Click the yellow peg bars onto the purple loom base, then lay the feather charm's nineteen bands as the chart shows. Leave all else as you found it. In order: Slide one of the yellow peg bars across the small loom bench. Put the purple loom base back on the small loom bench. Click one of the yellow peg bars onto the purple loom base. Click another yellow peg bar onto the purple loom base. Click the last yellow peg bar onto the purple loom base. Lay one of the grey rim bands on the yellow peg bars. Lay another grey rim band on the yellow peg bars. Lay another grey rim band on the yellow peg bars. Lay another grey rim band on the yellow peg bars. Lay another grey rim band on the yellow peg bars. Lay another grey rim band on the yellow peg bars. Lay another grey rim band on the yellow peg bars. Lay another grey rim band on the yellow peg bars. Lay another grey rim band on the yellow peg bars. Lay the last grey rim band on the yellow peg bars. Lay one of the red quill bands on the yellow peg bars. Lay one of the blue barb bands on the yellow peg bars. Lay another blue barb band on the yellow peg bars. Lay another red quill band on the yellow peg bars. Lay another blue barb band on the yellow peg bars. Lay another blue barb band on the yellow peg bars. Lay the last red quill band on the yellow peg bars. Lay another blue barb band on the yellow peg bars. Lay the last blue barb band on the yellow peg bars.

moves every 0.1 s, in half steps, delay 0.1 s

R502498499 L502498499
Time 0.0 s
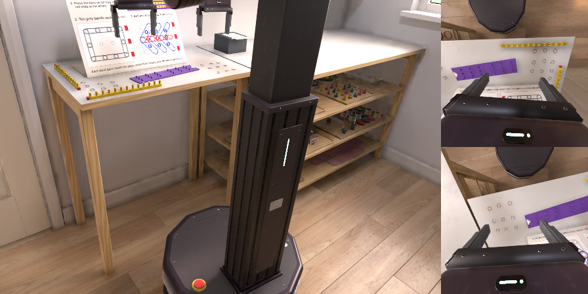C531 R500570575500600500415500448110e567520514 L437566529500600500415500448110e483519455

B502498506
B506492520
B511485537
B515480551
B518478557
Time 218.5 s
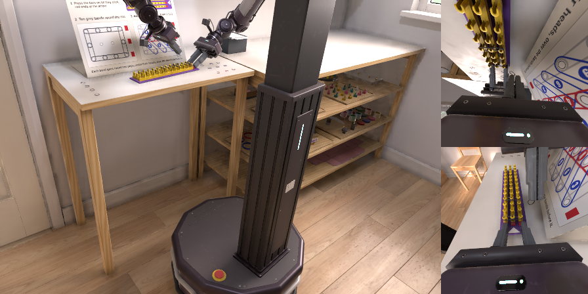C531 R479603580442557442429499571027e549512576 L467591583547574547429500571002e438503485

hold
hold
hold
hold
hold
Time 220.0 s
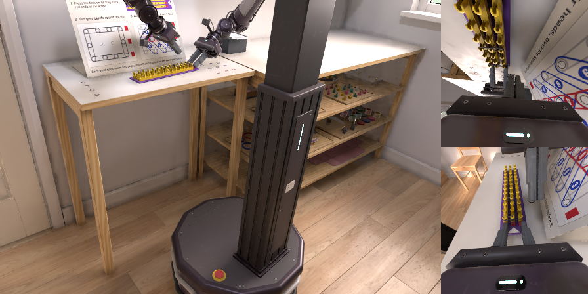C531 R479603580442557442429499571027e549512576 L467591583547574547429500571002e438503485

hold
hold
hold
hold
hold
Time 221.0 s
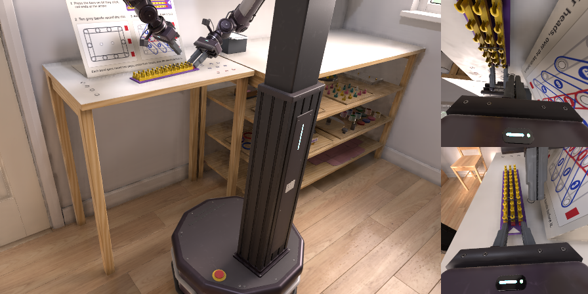C531 R479603580442557442429499571027e549512576 L467591583547574547429500571002e438503485

hold
hold
hold
hold
hold
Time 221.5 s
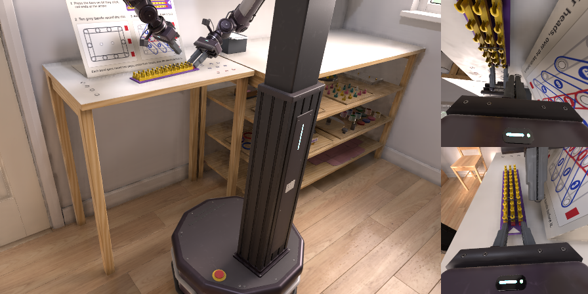C531 R479603580442557442429499571027e549512576 L467591583547574547429500571002e438503485

hold
hold
hold
hold
hold
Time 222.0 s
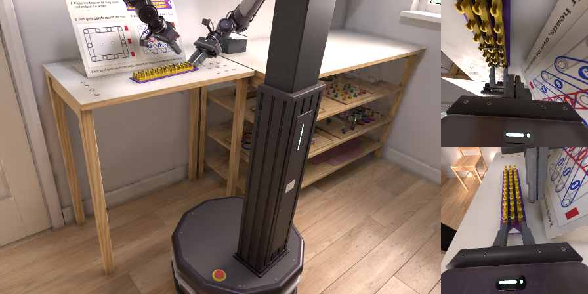C531 R479603580442557442429499571027e549512576 L467591583547574547429500571002e438503485

hold
hold
hold
hold
hold
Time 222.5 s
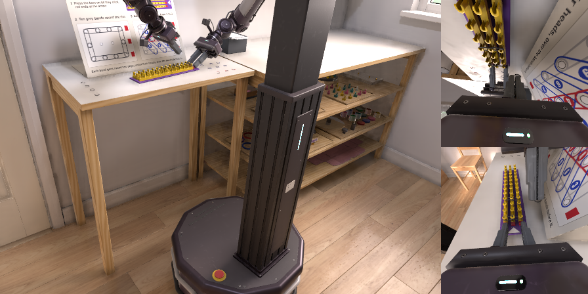C531 R479603580442557442429499571027e549512576 L467591583547574547429500571002e438503485

hold
hold
hold
hold
hold
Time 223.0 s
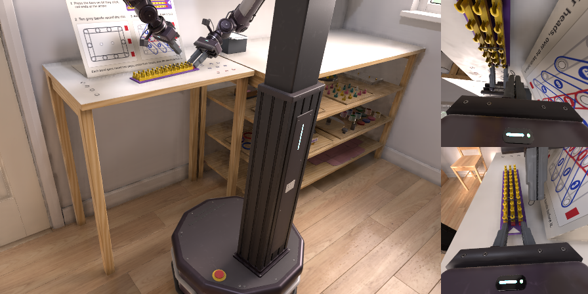C531 R479603580442557442429499571027e549512576 L467591583547574547429500571002e438503485

hold
hold
hold
hold
hold
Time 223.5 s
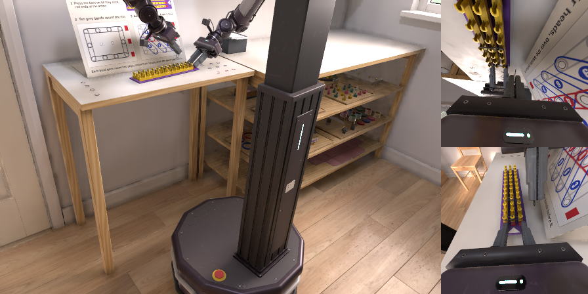C531 R479603580442557442429499571027e549512576 L467591583547574547429500571002e438503485

hold
hold
hold
hold
hold
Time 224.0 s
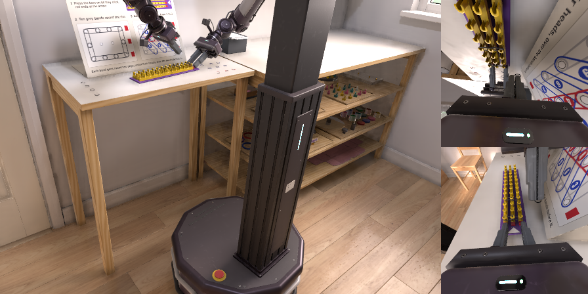C531 R479603580442557442429499571027e549512576 L467591583547574547429500571002e438503485

hold
hold
hold
hold
L507514493
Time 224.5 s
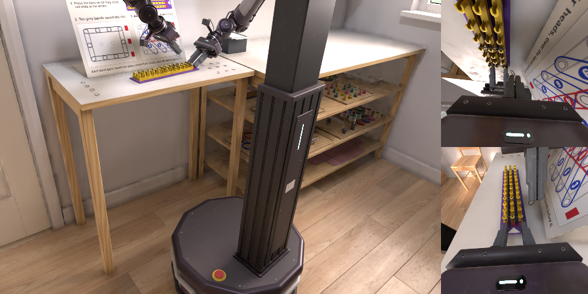C531 R479603580442557442429499571027e549512576 L467591583547574547429500571002e438503485

L513526487
L512520488
L504506495
L502500496
L502500496
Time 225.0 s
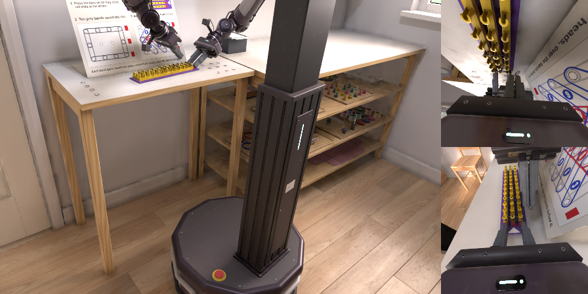C531 R479603580442557442429499571027e549512576 L469595581547574547429500571002e439504484

L502500496
L502500496
L502500496
L502500496
L502500496
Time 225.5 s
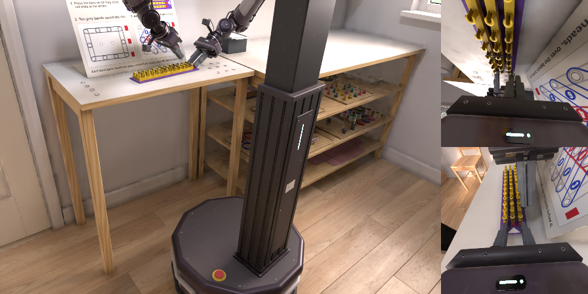C531 R479603580442557442429499571027e549512576 L470595580547574547429500571002e439505483

L503500498
L503500498
hold
hold
hold
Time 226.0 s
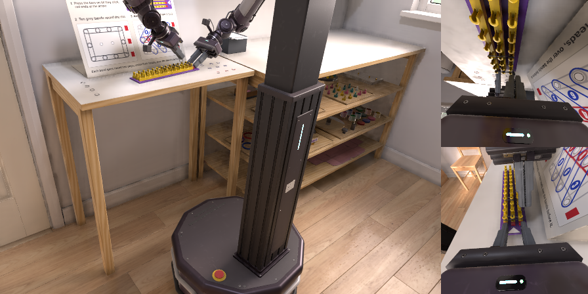C531 R479603580442557442429499571027e549512576 L470595580547574547429500571002e439505482

hold
hold
L499500498
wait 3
L498500501
L498502501
L502500499
L504500495
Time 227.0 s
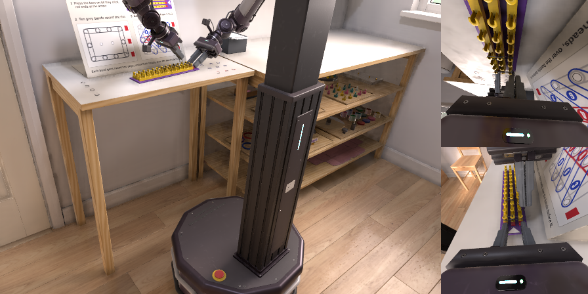C531 R479603580442557442429499571027e549512576 L470595580548574547429500571002e439505482

L506500491
L508500490
L509500492
L507504493e496498498
L507506493
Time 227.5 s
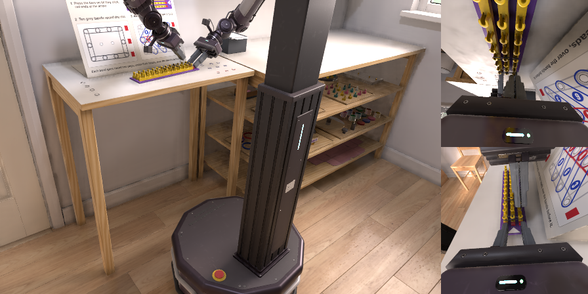C531 R479603580442557442429499571027e549513576 L472595578548574547429500571002e438505480

L504508495
L501506494
L499504494
L501502497
L505500504
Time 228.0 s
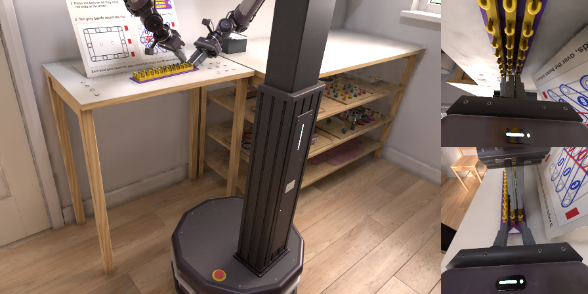C531 R479603580442557442429499571027e549513576 L472597576547574547429500571002e438506479

L508500505
L507500503
L501500494
L494500487
L489504486
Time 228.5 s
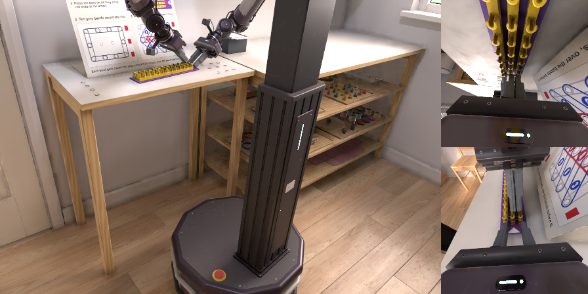C531 R479603580442557442429499571027e549513576 L473597576547574547429500571002e438506479

L488504491
L485500498
L482494504
L482492504
L483494503
